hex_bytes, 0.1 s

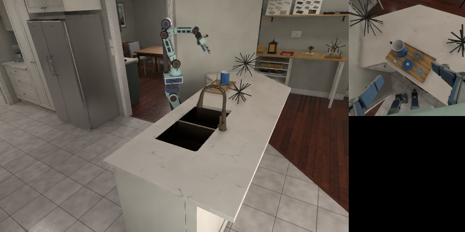R 353 500 2541, 49 87 12, 25 0 -97, 138. Base. Camera 1852, -2 45 89, 100 5 0

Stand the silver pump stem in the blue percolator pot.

8008008008008008000008488287EA
